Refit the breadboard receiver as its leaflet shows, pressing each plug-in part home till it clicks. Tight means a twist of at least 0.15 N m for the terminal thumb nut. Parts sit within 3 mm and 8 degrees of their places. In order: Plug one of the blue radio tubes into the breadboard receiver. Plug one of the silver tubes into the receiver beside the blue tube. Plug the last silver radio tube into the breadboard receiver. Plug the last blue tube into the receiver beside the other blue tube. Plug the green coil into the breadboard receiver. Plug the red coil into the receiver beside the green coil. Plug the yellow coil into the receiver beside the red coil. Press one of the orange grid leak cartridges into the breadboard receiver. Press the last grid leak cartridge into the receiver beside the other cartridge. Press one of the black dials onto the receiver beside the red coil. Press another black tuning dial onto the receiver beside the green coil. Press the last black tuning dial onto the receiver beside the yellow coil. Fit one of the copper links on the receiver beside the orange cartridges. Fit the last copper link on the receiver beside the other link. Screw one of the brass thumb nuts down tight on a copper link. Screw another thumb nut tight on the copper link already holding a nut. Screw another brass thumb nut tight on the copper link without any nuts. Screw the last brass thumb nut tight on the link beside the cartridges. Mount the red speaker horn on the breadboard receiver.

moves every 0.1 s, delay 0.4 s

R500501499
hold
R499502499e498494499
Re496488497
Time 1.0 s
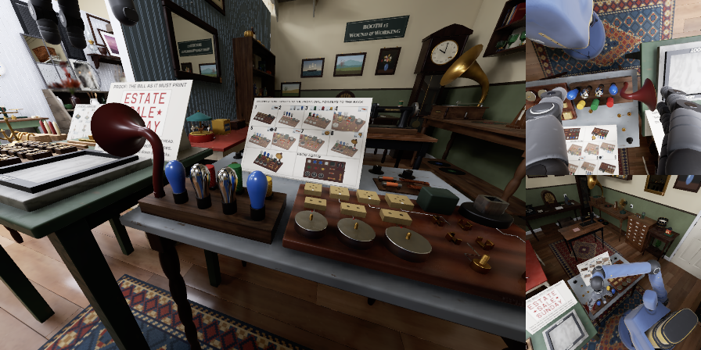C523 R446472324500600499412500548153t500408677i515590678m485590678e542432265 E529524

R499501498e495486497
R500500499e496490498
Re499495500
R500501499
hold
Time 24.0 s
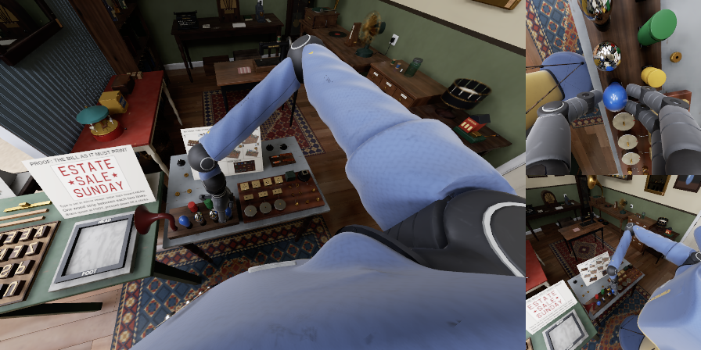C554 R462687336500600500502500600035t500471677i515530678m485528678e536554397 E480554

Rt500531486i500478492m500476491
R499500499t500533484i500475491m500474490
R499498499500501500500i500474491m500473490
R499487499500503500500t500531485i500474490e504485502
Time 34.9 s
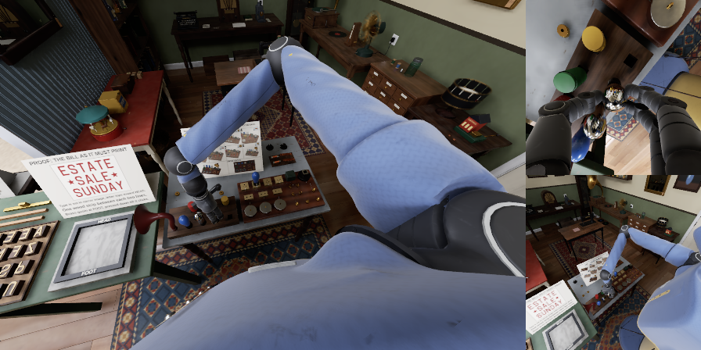C554 R445687333500600500569500428033t500472677i515528678m485526679e520554394 E480554

hold
R500500499
hold
hold
hold
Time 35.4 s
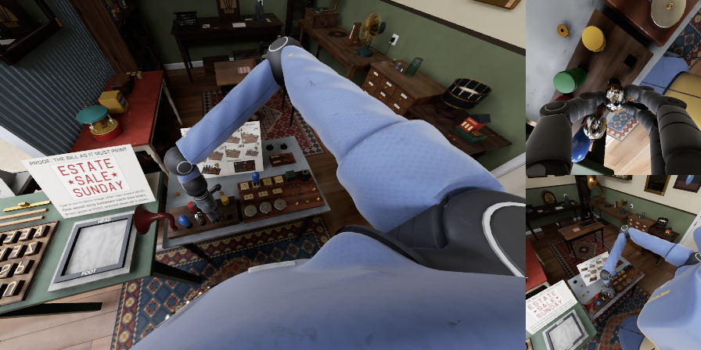C554 R445687333500600500569500428029t500475676i515527678m485524678e520554394 E480554

R499488499500503500500e502486501
R500475500500508500500e506479502
R503467504501520500500t500524490i500478493m500481493e513479504
R507468507500531500500e520482506
R510471513500536500500
R511477517500536500500t500527489i500476492m500478492
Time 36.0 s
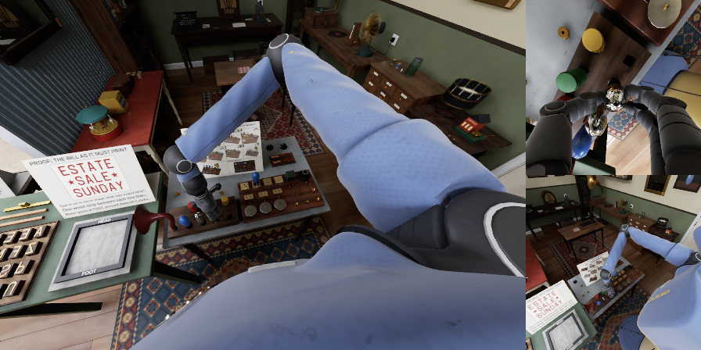C554 R445684333500600500567500426029t500475676i515527678m485524678e520553394 E480554

R513484519500536499500t500530486i500473490m500476490
R513487520500537499500t500532485i500472489m500475489e524482503
R514489520500537499500i500472490m500475490e522473502
R513490519500536500500e525479502
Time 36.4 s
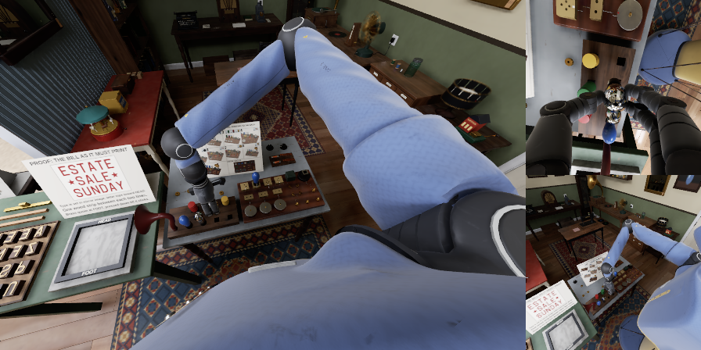C554 R449671338499600500528500404028t500475676i515527678m485524678e528545396 E480554

R514492519500536500500
R515495519500536499500
R514495520500536499500
R514496520501537500500e527502501
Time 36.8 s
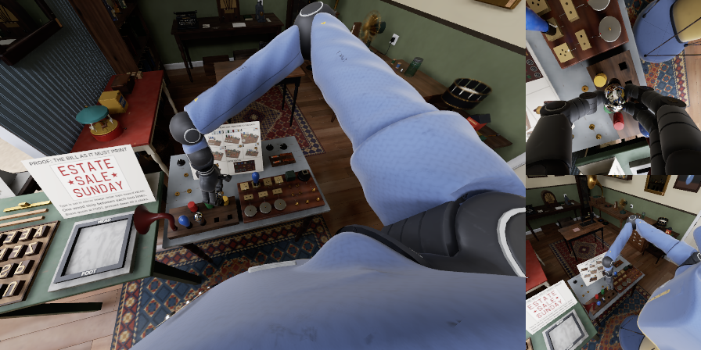C554 R454665347500600500475500403028t500475676i515527678m485524677e538538397 E480554

R514497519501537500500e528500501
R514498519500536500500e527501500
R514498521500536500500
R514500521501536500500e523493499
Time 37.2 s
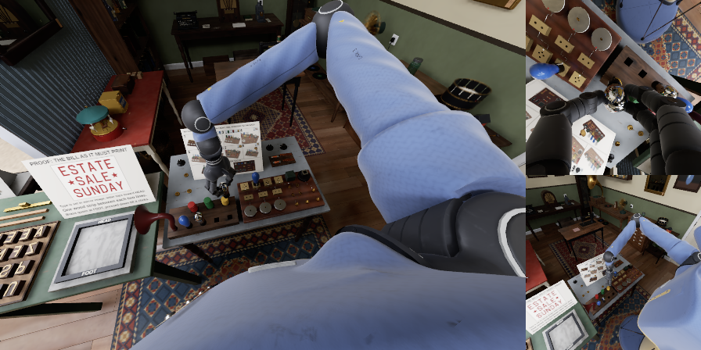C554 R460663356500600499429500430028t500475676i515527678m485524677e549537398 E480554

R515502521501537499500e520485499
R515503521500536499500e520493498
R515506522500536500500e527504499
R516512521500536500500e527512499
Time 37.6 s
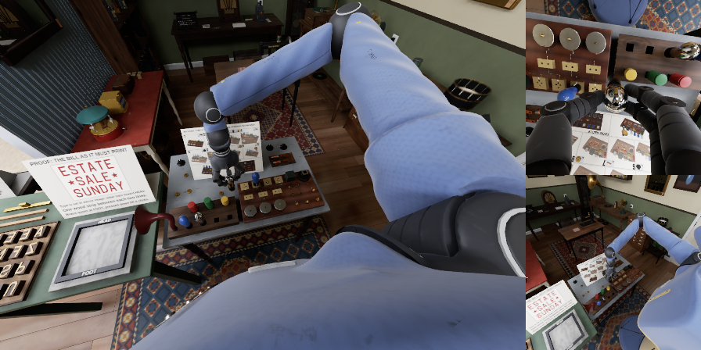C554 R467662365500600500403500477028t500475676i515527678m485524677e560538398 E480554

R515519519501537500500e521517499
R512527514501535500500e515524499
R506529509501527500500e509522500
R502528503501517500500
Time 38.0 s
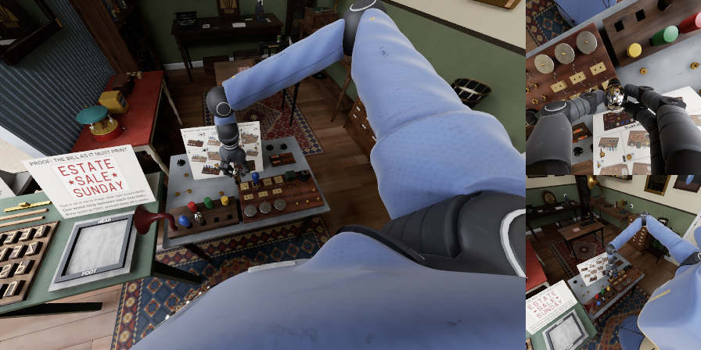C554 R473664375500600499405500530028t500475676i515527678m485524677e568537398 E480554

R499522499501508500500
R499514498
R499506499
R500503499t500527489i500476492m500479492
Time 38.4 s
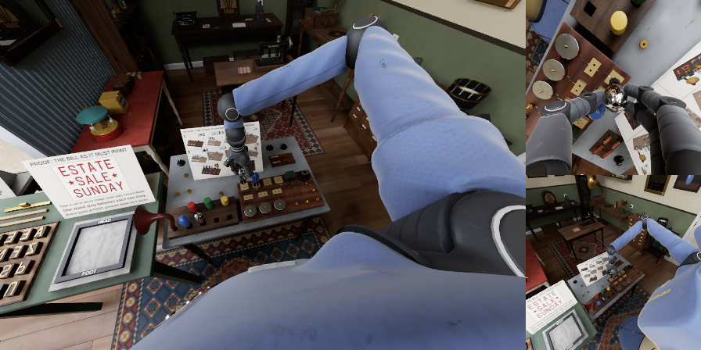C554 R477675381500600499427500569028t500475676i515527678m485524677e574545398 E480554

R500501499500500500500t500522492i500480494m500482494
hold
R499500499
hold
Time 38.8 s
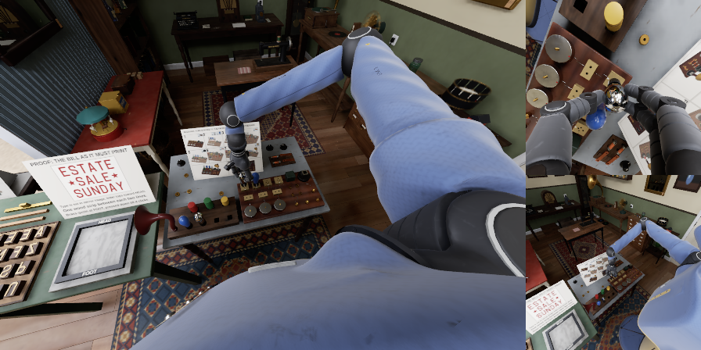C554 R477680381500600500430500572028t500475676i515527678m485524677e573550398 E480554

hold
R500502498501500500500
R500504497502501500500
R501505496503501500500
R500505497
R500506498
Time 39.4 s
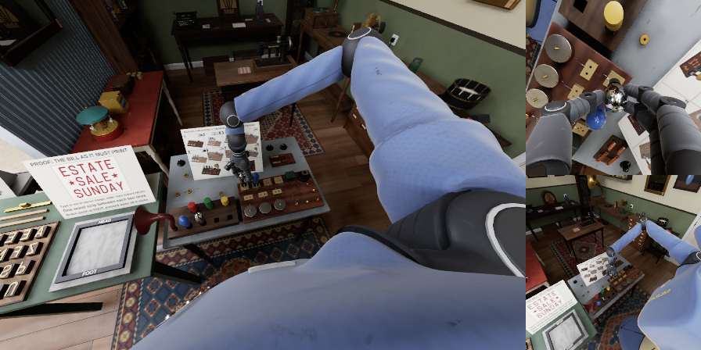C554 R477681381500600500430500572028t500475676i515527678m485524677e574550398 E480554

R499506499
R499506499
R499505499
R500505499
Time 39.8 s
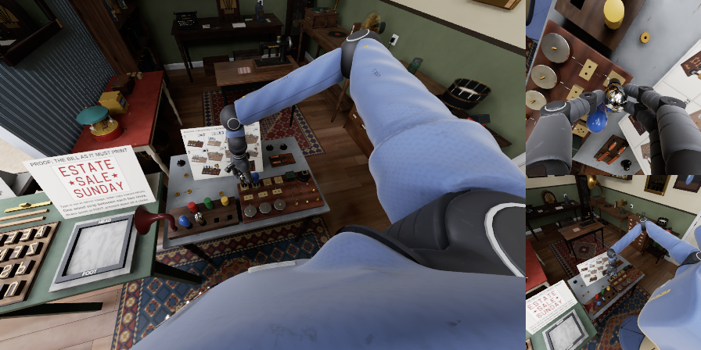C554 R478683380500600503431498572028t500475676i515527678m485524677e573551398 E480554

R500505499
R500506499
R499507499t500526489i500478492m500480492
R499509498t500529487i500475491m500477491e500504500
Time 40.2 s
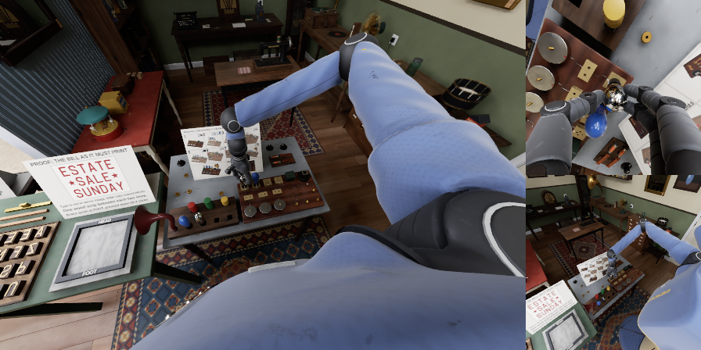C554 R477685380500600503431498572028t500475676i515527678m485524677e573553398 E480554

R500511498t500532486i500473490m500475490e500504500
R500511498t500532485e500503500
R499500498e503499500
Re503503499
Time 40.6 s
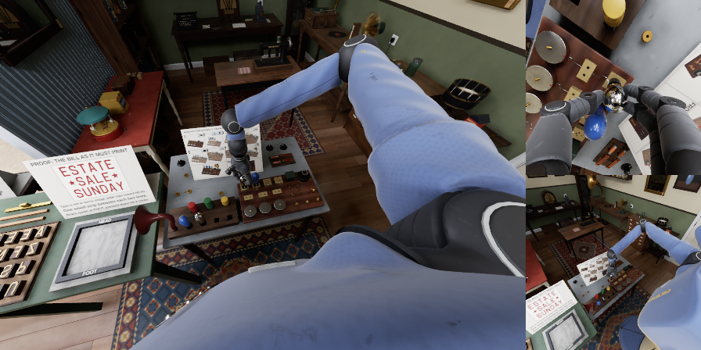C554 R477686381500600503431498572028t500475676i515527678m485524677e572554398 E480554

hold
hold
hold
hold
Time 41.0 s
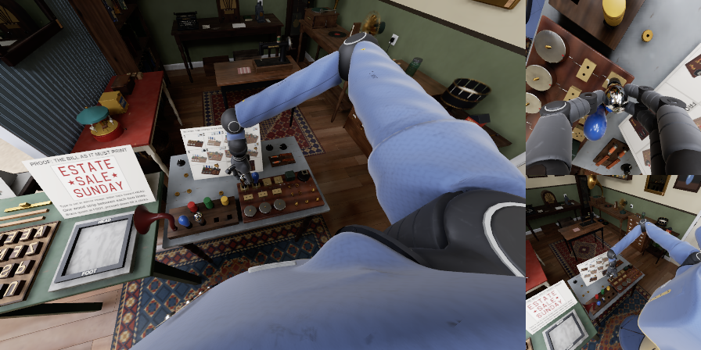C554 R477686381500600503431498572028t500476675i515527678m485524677e572553398 E480554

Rt500518493i500485495m500486495
R498500498t500502500i500498500m500498500
R498499497t500499500i500501500m500501500
R499497497t500498500i500503500m500502500
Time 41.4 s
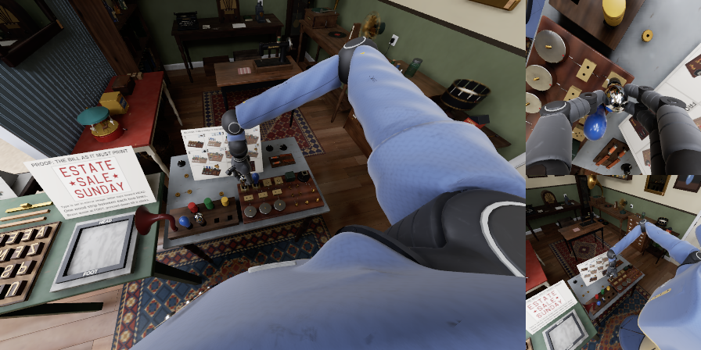C554 R478687381500600503431498572028t500475675i515527678m485524677e573555398 E480554

R499487497t500497500i500503500m500503500
R498474498500498500500t500493500i500506500m500507500
R498463497500491500500t500487500i500511499m500511499
R497457496500483500500t500489500i500508500m500510500
R493455492500474499500t500494500m500506500e497462500
R487456487499467498500e487460500
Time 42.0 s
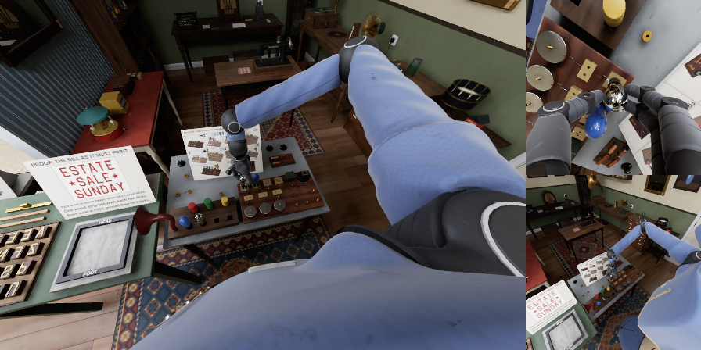C554 R478685380500600503431498572035t500472676i515530678m485529678e573554397 E480554

R481463481499464498500e481467500
R477471477499463498500e477476500
R475476476500463499500e472479499
R475482473500464499500e470482499
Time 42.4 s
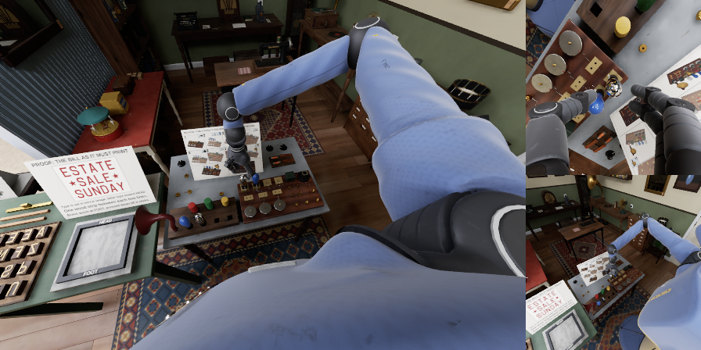C554 R476668379499600503416497554056t500460676i515539678m485538678e574543398 E480554

R474487473499464499500e470486499
R473489473499464499500e467488498
R473493473499464499500e468491498
R473495472500464499500e466491497
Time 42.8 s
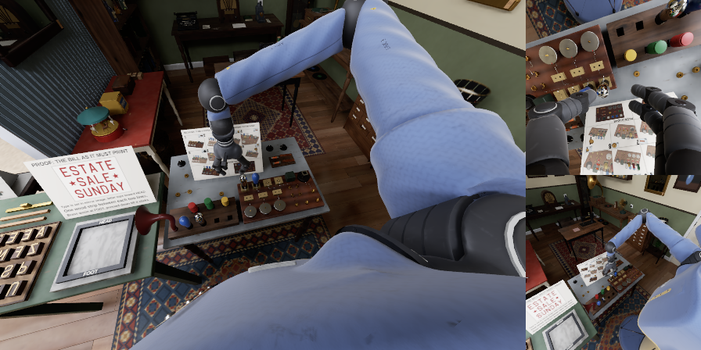C554 R468654370499600502400499503056t500460676i515539678m485538678e564530397 E480554

R474498472500464499500e466492496
R473499472499463499500e466493495
R473501472499464500500e466495494
R472503472499464500500e465495493
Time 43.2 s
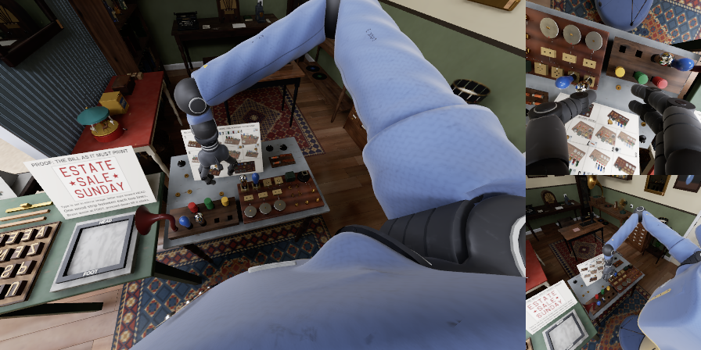C554 R457649359500600501413500451056t500460676i515539678m485538678e549525397 E480554

R473507471500464500500
R473511471500464500500
R474518472499464500500
R476526474499464500500
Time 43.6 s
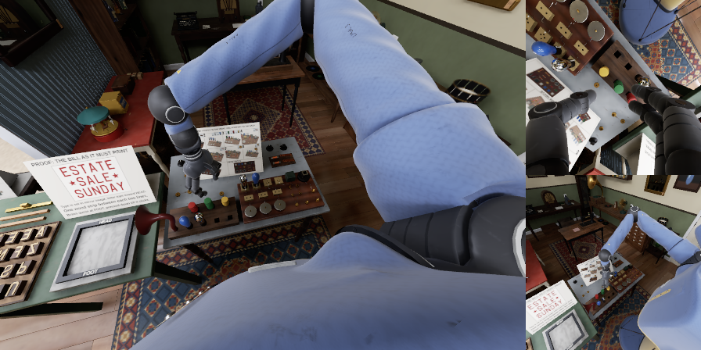C554 R446648347500600501450501413056t500460676i515539678m485538678e533521394 E480554

R481535479500466500500e469517493
R487541485500469501500e475519494
R494538492500478501500
R498531497500487501500
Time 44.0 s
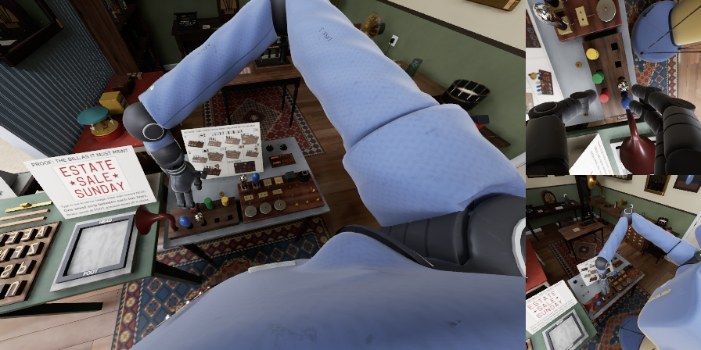C554 R435653336500600500502500400056t500460676i515539678m485538678e516523390 E480554

R500522499500494500500
R500514499
R500507498
R500503498
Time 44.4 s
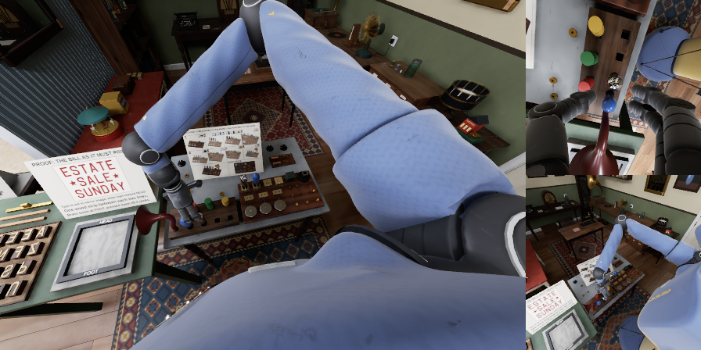C554 R430669330501600500544500410056t500460676i515539678m485538678e504531387 E480554

R500502499
hold
R499501499
hold
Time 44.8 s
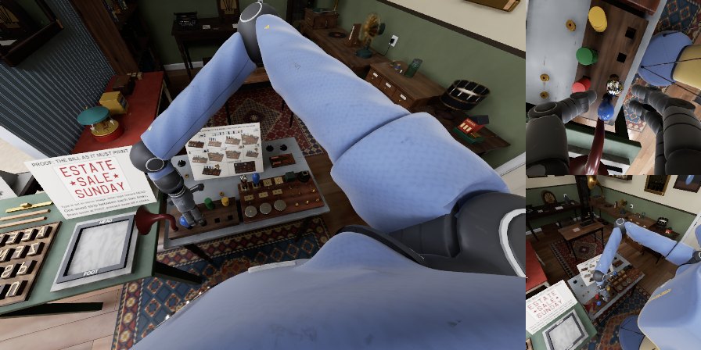C554 R430675329501600500549499413056t500460676i515539678m485538678e502536387 E480554

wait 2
R500512499t500504500i500495500m500495500
R500523499
R499528498t500504500i500495500
R499526499t500504500i500495500m500495500
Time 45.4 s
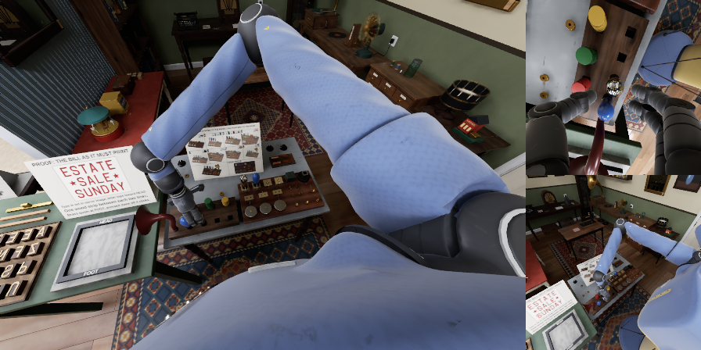C554 R430676329500600500549500413056t500460676i515539678m485538678e502537387 E480554

R500520499t500504500i500495500m500495500
R500513498t500504500i500495500
R499506498t500504500i500495500m500496500
R499503498t500504500i500495500m500496500
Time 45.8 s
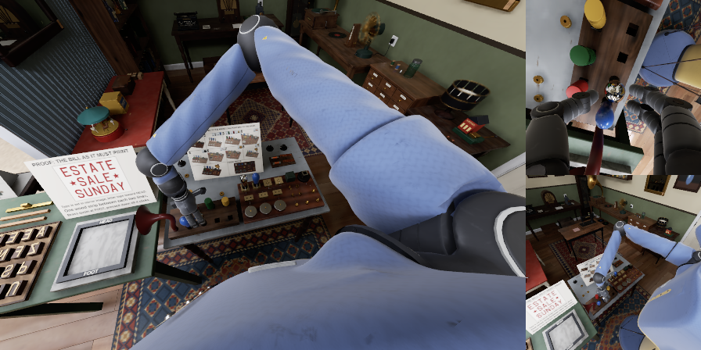C554 R429683329501600500549499413048t500464676i515535678m485534678e501543387 E480554

Rt500504500i500495500m500496500
Rt500504500i500495500m500496500
Rt500499500i500500499m500496500
Rt500499500i500499499m500501500
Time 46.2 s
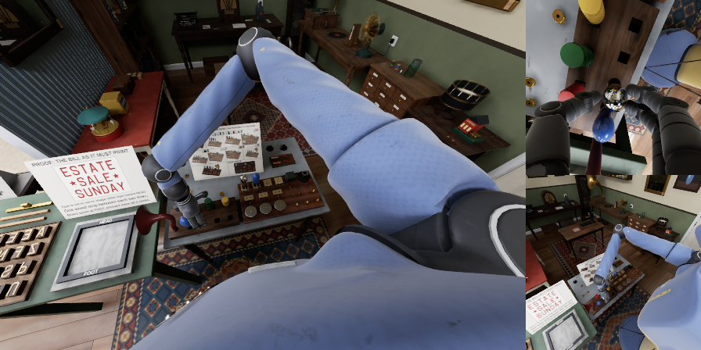C554 R430689329501600500549500413039t500468676i515529678m485529678e501547387 E480554

Rt500512496i500490497m500492497
Rt500526491i500481494m500483494
R500499499t500525491i500481494
R500488499500502500500i500481494m500483495
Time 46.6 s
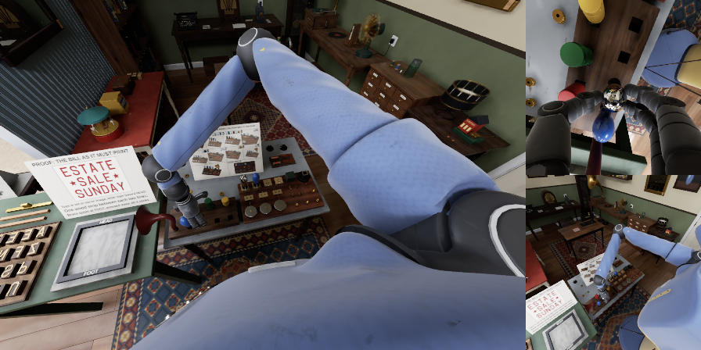C554 R429689329500600500549500413034t500470677i515527678m485525678e501547387 E480554

R501474500500505501500m500483494
R508459504500515500500
R518450509500525500500e530467509
R529452515500532500500t500524491i500479493m500482494e543468512
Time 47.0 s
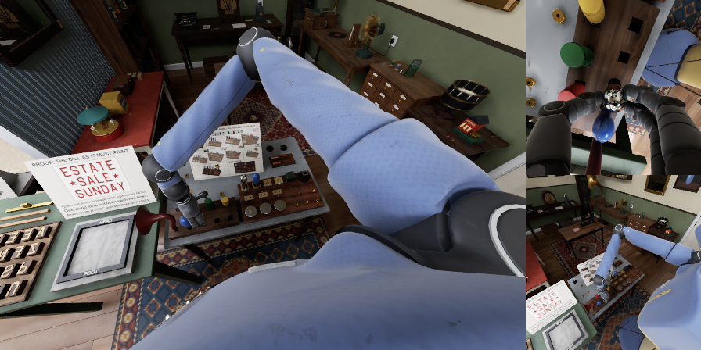C554 R430689329500600500549500413029t500473676i515526678m485524677e501547387 E480554

R538460521500535499500t500527489i500476492m500479493e553475514
R542470525500537499500t500530486i500474490m500477491e559482514
R543476526500537499500t500531486i500473490m500475491e559486511
R542482526500537499500e559490509
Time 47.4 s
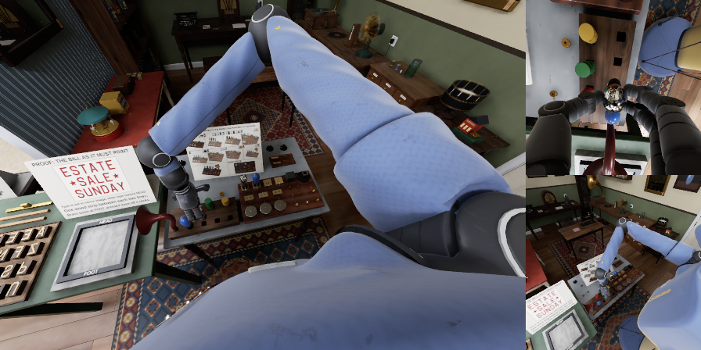C554 R435671332499600500524500403029t500473676i515525678m485524677e509537390 E480554

R542485526500537499500t500531486e561492507
R540488525500536499500e558493504
R540490525500535499500e559494502
R540491525500536499500e557495499
